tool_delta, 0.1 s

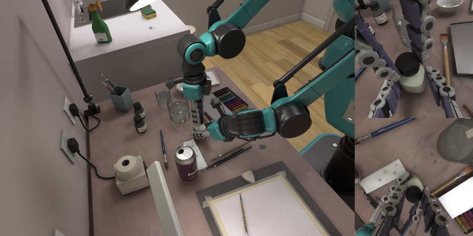R -7 558 581, -1 100 0, 39 0 92, 28. L -3 619 577, -51 64 57, 75 0 67, 44. Camera 1408, -10 69 72, 99 14 0

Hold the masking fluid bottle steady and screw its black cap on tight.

R499499500499499570473 L500500501500500500490
